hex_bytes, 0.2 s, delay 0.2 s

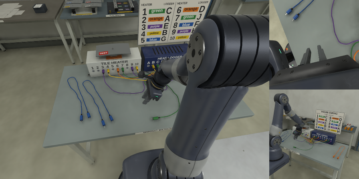R 60 558 398, -37 93 -2, -6 -1 100, 25. Base. Head -9 50. Camera 648, 1 77 64, 100 -1 0

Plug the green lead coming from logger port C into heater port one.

71D6E684185580072CC4B800800800800800
